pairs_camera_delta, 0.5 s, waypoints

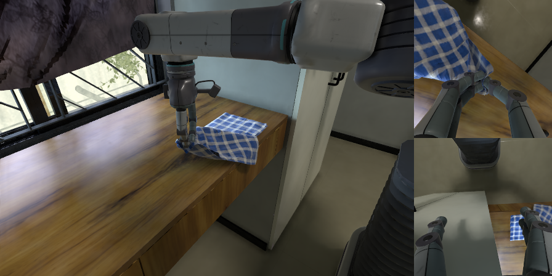R 391 -279 738, 3 85 53, -62 43 -66, 126, tips 0 -75 146, 12 74 147, -12 74 147. L -49 3 574, 4 91 42, -12 42 -90, 0, tips 0 7 146, 12 -5 147, -12 -5 148. Camera 1250, -2 -85 -53

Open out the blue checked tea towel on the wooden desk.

R: position x=+0 y=+0 z=+0 rotation rx=+0.0 ry=+0.0 rz=+0.1 | L: position x=-25 y=+69 z=+11 rotation rx=-5.2 ry=-9.6 rz=-4.6 grip=+1 thumb thumb_x=+0 thumb_y=-8 thumb_z=-3 index index_x=+0 index_y=+5 index_z=-2 middle middle_x=+0 middle_y=+7 middle_z=-3
